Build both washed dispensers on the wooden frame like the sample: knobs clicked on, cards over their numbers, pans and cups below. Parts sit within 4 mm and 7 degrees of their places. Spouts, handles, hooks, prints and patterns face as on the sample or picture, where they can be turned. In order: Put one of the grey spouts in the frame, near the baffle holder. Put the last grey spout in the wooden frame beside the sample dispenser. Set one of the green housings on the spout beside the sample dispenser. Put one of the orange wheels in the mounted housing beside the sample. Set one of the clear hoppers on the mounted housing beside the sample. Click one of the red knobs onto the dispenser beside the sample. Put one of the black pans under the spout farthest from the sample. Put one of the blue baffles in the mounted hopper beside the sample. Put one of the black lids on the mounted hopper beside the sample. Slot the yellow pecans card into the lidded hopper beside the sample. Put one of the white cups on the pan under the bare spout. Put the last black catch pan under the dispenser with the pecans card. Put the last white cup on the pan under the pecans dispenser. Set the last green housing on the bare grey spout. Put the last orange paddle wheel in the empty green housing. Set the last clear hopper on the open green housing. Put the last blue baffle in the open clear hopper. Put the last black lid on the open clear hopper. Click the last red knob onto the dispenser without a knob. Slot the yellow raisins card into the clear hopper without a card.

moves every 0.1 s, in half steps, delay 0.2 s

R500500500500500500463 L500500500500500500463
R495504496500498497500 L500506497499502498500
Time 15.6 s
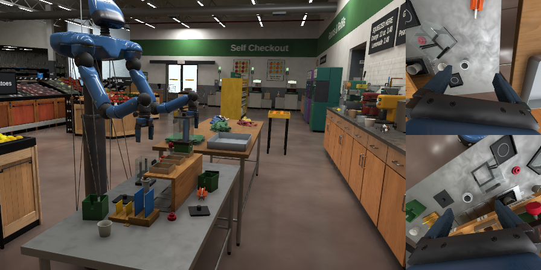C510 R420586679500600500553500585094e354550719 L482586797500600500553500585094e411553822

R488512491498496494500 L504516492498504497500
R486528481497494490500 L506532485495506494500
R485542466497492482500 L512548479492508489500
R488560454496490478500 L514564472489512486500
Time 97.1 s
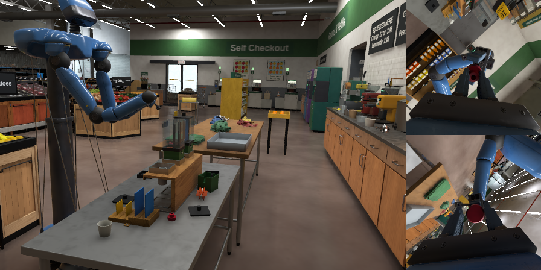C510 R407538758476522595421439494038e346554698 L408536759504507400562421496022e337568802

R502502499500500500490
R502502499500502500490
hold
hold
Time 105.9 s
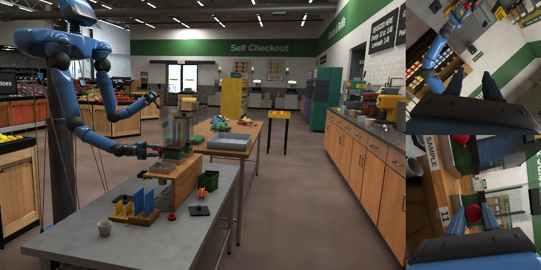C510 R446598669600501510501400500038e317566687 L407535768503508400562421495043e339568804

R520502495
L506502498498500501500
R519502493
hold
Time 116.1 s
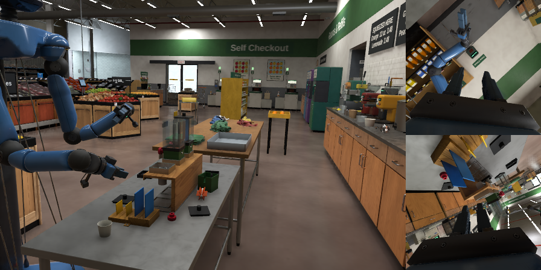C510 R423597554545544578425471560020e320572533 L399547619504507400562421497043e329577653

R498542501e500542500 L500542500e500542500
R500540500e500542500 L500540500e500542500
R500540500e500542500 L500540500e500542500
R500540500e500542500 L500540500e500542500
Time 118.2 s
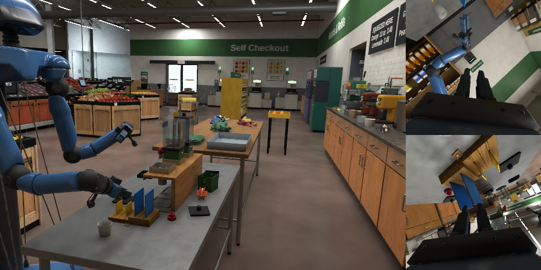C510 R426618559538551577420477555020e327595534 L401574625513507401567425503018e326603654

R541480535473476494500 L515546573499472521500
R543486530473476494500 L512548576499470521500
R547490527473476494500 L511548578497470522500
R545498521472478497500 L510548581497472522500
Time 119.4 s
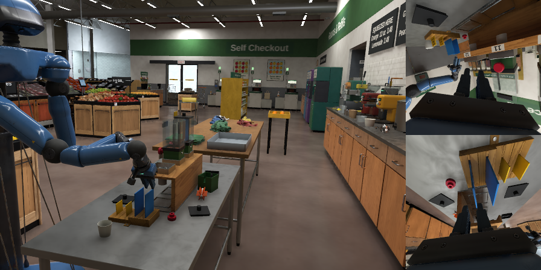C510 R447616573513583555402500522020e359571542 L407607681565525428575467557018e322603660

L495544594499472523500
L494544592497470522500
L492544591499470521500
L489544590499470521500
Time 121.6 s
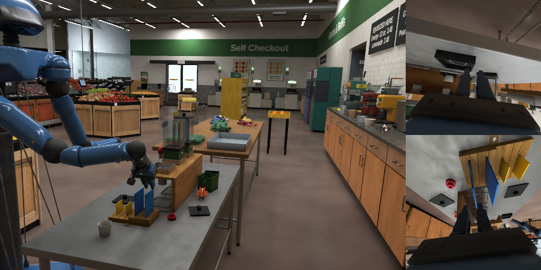C510 R447616573513583555402500522020e359571542 L400645749575564486518500598018e327596684

R497536509500502500500 L534528487
R501536516500502500500 L539532491
R503530516 L534526493
R504520511 L522518495501500502500
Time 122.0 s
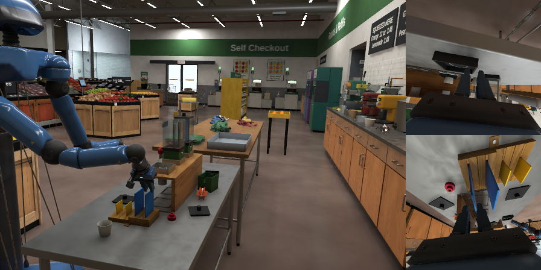C510 R446622574513583554403500524020e358572543 L406649747575564486518500598018e330595684

R500510506 L511508496
R499502503
L498498501
R500498500500500500481 L498500501500500500482
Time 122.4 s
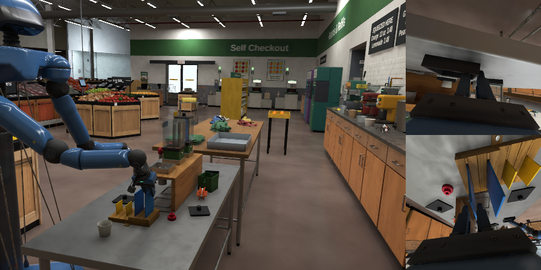C510 R446626576513583554403500524020e359572544 L411653746575565486519500598018e332594685

hold
hold
hold
hold
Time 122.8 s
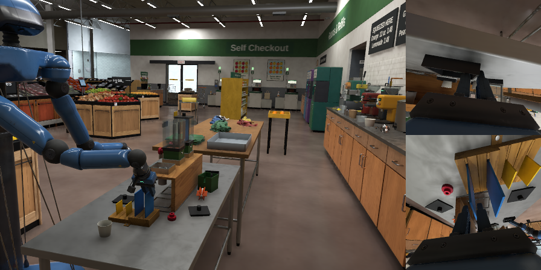C510 R446626576513583554403500524020e359572544 L410653746575565486519500598018e332594685

hold
hold
hold
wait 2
R504498499 L501498502
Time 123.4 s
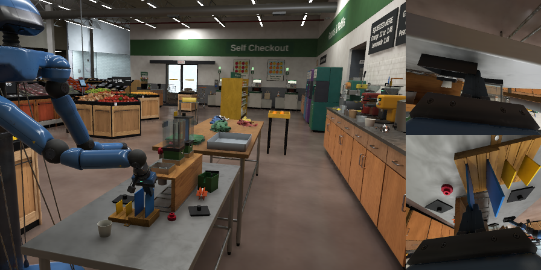C510 R446626576513583554403500524003e359572544 L410653746575565486518500598003e332594685

hold
hold
hold
R502488499 L498482501
R502476499 L499466498
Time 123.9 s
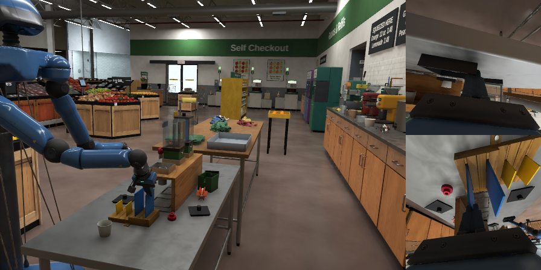C510 R446626576512583554403499524003e359571544 L410653746575565486519500598003e332594685

R502464499 L503458489498500501500
R502458499 L506460473496500501500
R502462499 L512470446493500504500
R500470500 L516480419492500507500
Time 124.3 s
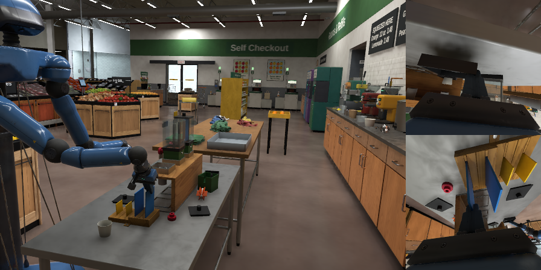C510 R446621576512583554403499524003e359571544 L411646745574565486518500598003e331596682

R497486499 L519490403492500509500
L521494396494498506500
L522492394493496504500
L522490394494496502500
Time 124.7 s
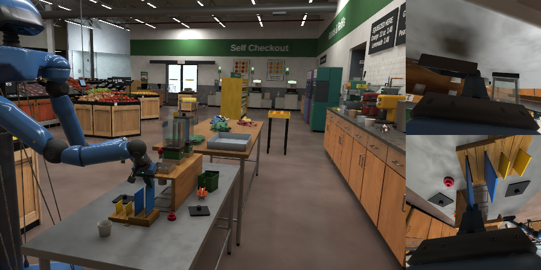C510 R447616576513583554403500524003e359571544 L414643730571569483518506598003e329600672

L525486397496498499500
L530480398495498497500
L532476399494496494500
L533472401494496489500
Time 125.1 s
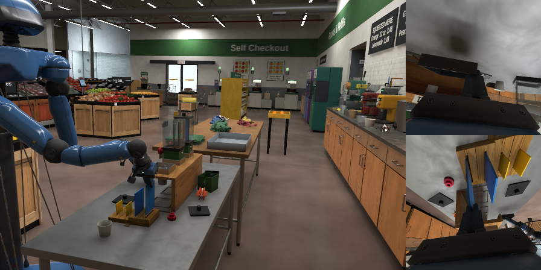C510 R447616576513583554403500524003e359571544 L420640704570570483514510598003e322603656

L532470399496498489500
L530470398496500487500
L525474397494502487500
L519478397494502487500
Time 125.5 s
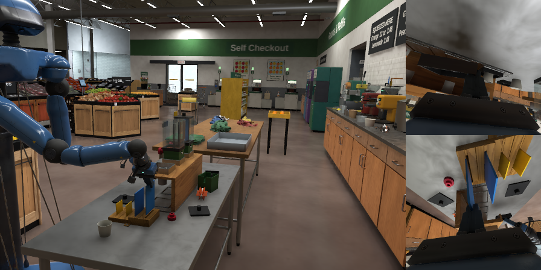C510 R447616576513583554403500524003e359571544 L426635684574565483512512599003e317604650

L509492398497504490500
L497510400503506495500
L487532408508508499500
L480550418511512503500
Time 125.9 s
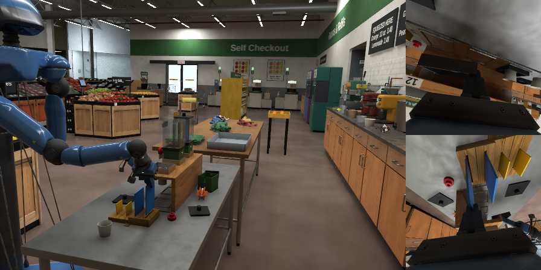C510 R447616576513583554403500524003e359571544 L431631662579558480514514598003e309604647

L483556434515512506500
L495550451515510506500
L517536467510508505500
L539520477505504503500
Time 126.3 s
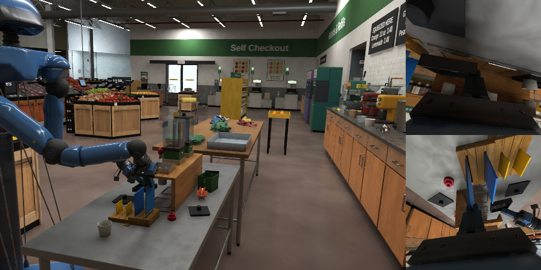C510 R447616576513583554403500524003e359571544 L428641643577561480521505598003e303603647

L555508482
L564502483
L566500483
L564500483
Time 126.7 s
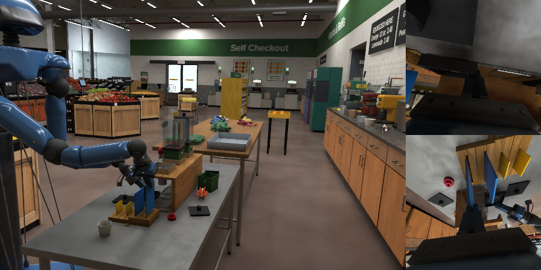C510 R447616576513583554403500524003e359571544 L435646637574564481525500597003e311604648

L553500487
L539498489
L519498494
hold
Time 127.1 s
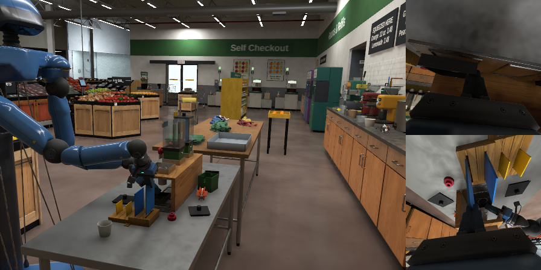C510 R447616576513583554403500524003e359571544 L449647634574564481525501597003e325603648

L498498501500500500500
hold
hold
hold
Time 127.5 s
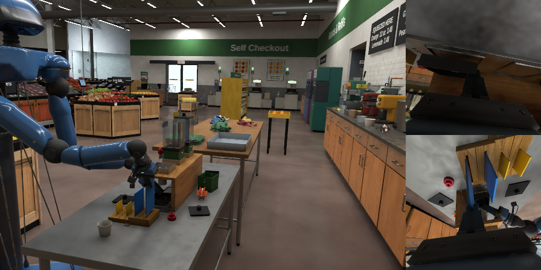C510 R447616576513583554403500524003e359571544 L451647633574564481525500597003e328603648

hold
L504508501501500502500
L506518500
L504518501
L500516500500500500513
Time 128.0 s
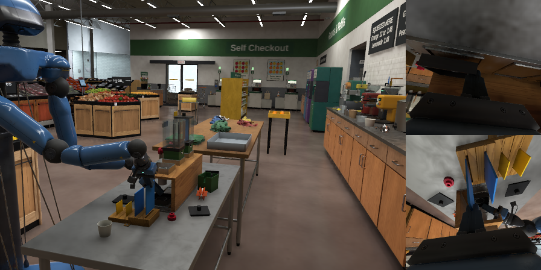C510 R447616576513583554403500524003e359571544 L452648633574565481525500597003e329603648

L500508500
L498508501
L498506501
hold
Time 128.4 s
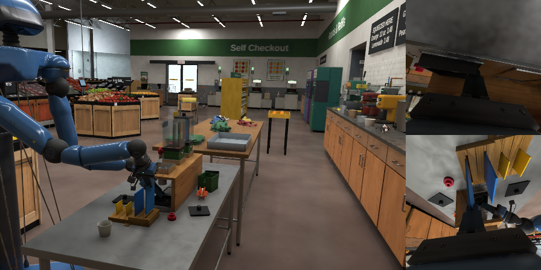C510 R446615576513583554403500524003e359571544 L452650633574565481524501597003e330603648

hold
hold
hold
L499496496
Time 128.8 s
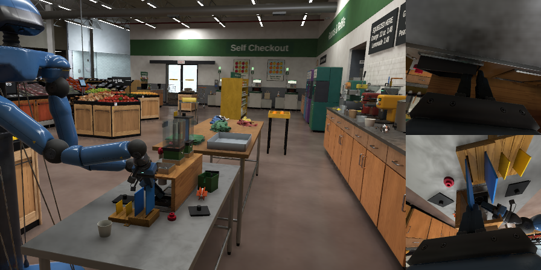C510 R447616576513583554403500524003e359571544 L452651633574565481525500597016e330603648

L498494492500500500484
hold
hold
L498498501
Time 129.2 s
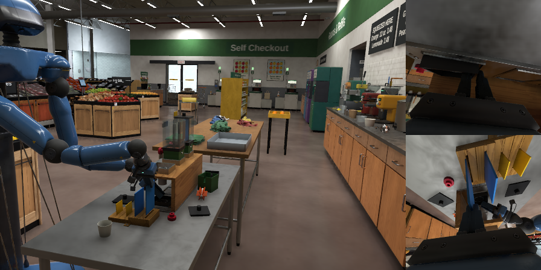C510 R447616576513583554403500524003e359571544 L452651632574565481525500597016e330603647

hold
L500502500502500499500
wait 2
L501496504506500498500
L500490506510500497500
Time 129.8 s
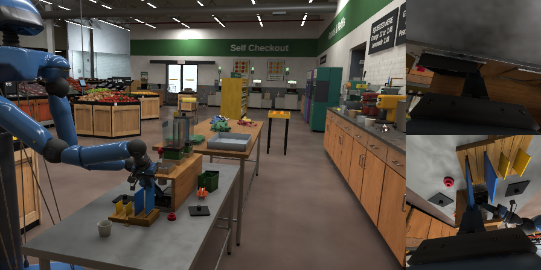C510 R447616576513583554403500524003e359571544 L452650632574565481525501597003e329603647

L499486504508500498500
L501484502506500498500
L501488502
L500494500
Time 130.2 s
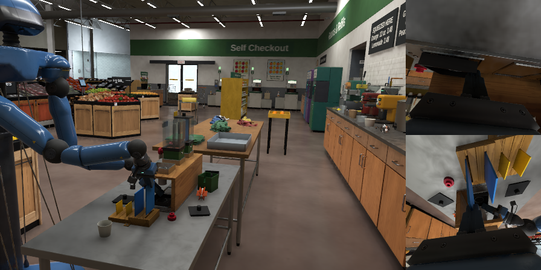C510 R447616576513583554403500524003e359571544 L452648633574565484525496597003e329603647

hold
hold
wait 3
L500502500496500499500
L501506502494498500500
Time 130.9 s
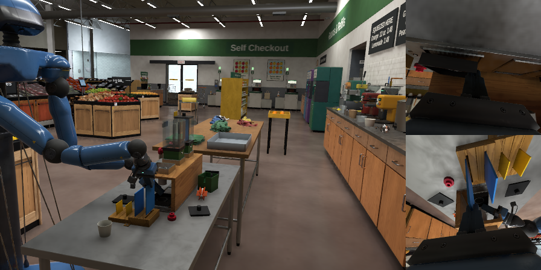C510 R447616576513583554403500524003e359571544 L452647633575565485525495597003e329603647

L499508503494498500500
L498510501
L498510501
L500510500500500500513
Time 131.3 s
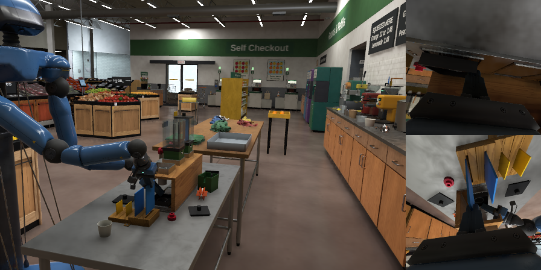C510 R447616576513583554403500524003e359571544 L452649633575564483524499597003e329603647

hold
hold
hold
hold
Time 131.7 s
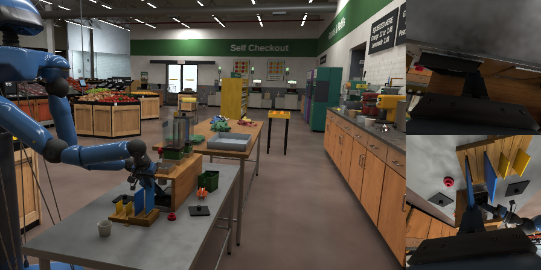C510 R446615576513583554403500524003e359571544 L452650633575564482524500597003e329603648

hold
hold
hold
L497500497498500501500
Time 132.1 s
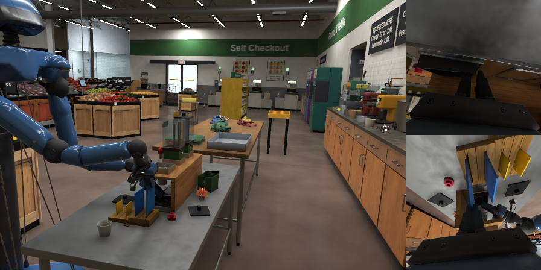C510 R447616576513583554403500524003e359571544 L452651633575564482524499597016e329603648

L496500495499500503484
L498500494
hold
hold
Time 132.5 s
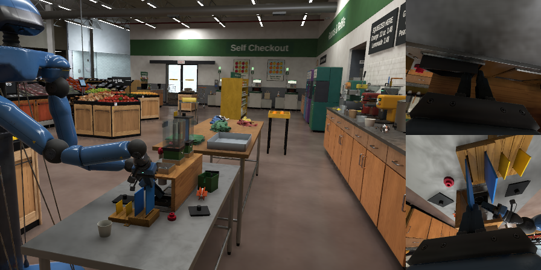C510 R447616576513583554403500524003e359571544 L452651633574565482524500597016e329603647

hold
hold
hold
hold
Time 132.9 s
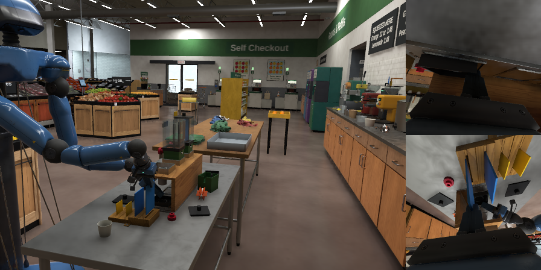C510 R447616576513583554403500524003e359571544 L452650632574565482524500597003e329603647

L499498504506502498500
L500490506508502498500
L500486506508500498500
L501484504505500496500
L500488500
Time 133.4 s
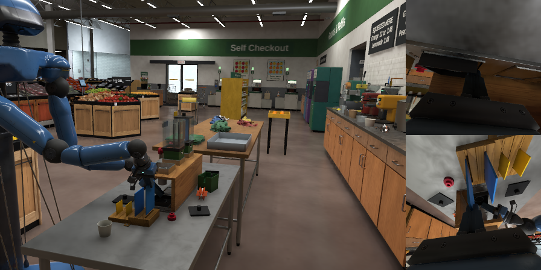C510 R447616576513583554403500524003e359571544 L452649633574565483525498597003e329603647

hold
L500496500500500500500
hold
hold
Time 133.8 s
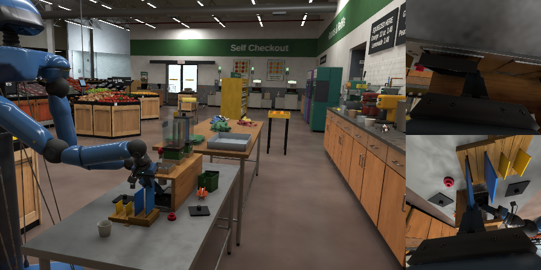C510 R447616576513583554403500524003e359571544 L452647633575564484524495597003e328603647

hold
hold
L498502501498498501500
L497506499494496502500
L497510499
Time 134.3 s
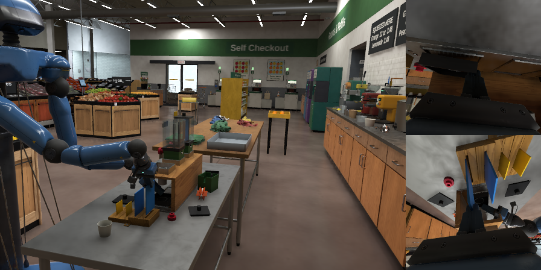C510 R447616576513583554403500524003e359571544 L452647634575564484524496597003e328603647

L498510501
L498510501498500501500
L498510501500498500513
L500510500
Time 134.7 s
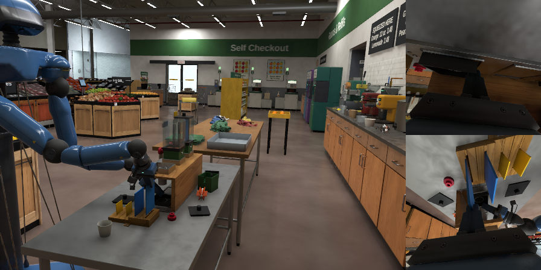C510 R447616576513583554403500524003e359571544 L452649633575565484523499597003e329603647

L500508500502500499500
hold
hold
hold
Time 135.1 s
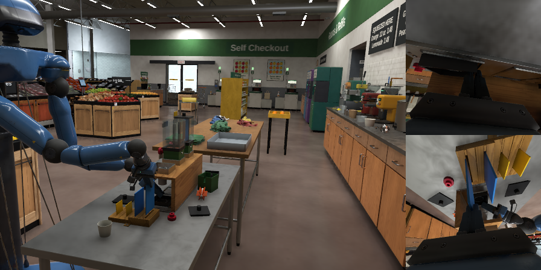C510 R447616576513583554403500524003e359571544 L452651633575565483522499597016e329603647

hold
L498498501
hold
hold
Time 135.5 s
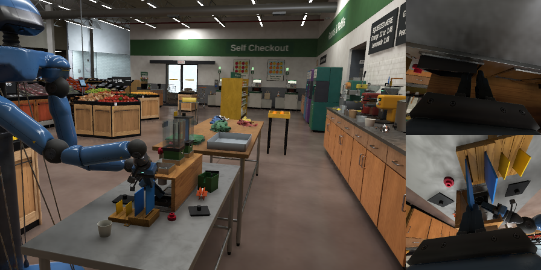C510 R447616576513583554403500524003e359571544 L452651633575564484522499597016e329603647

L501500504
L501500508
L501498508
L501498508
hold
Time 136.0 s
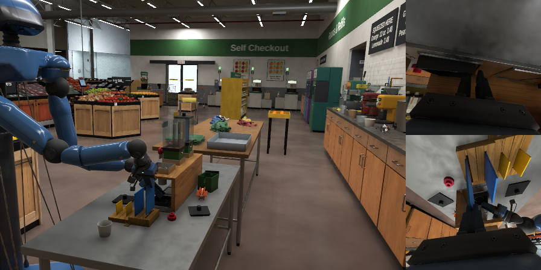C510 R447616576513583554403500524003e359571544 L452651634575564484522498597016e329603648

L500500500
L499500496
L498500492
hold
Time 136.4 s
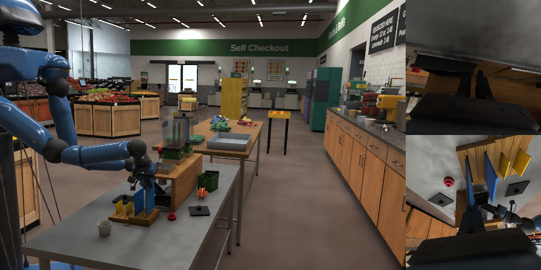C510 R447616576513583554403500524003e359571544 L452651635575564484522499597016e329603648

L499498498
hold
hold
hold
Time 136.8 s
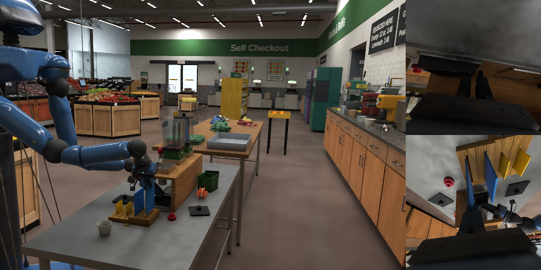C510 R447616576513583554403500524003e359571544 L452651634575564484522498597016e329603648

L501500502
L500500506
L501500508
L501500508
L501498504
hold
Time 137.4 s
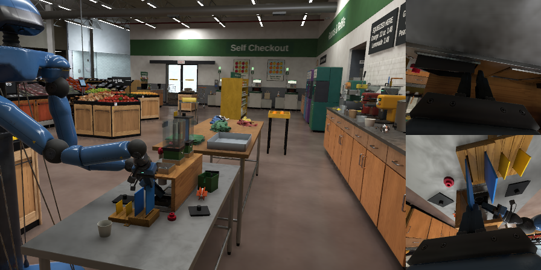C510 R447616576513583554403500524003e359571544 L452651635575564484522499597016e329603648

L498498494
L497500490
hold
hold
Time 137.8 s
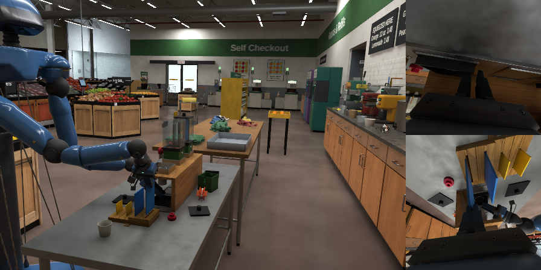C510 R447616576513583554403500524003e359571544 L452650635575564484522498597016e329603648

hold
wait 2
R489490497503500501500 L488488502
R479476494503502503500 L474476504500500500524
R472456492504502501500 L458464507
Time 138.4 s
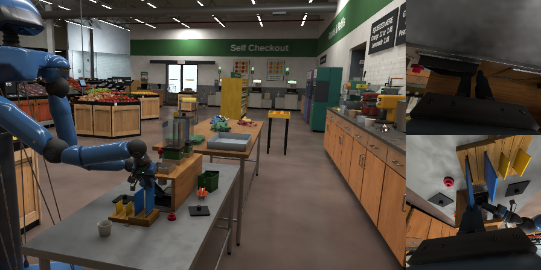C510 R447616576513583554403500524003e359571544 L452651635575564484522498597016e329603648

R470436491504502501500 L450458508
R475418489 L449462500501504502500
R487406492501500497500 L451470486504510505500
R503400495501500496500 L451482466505518509500
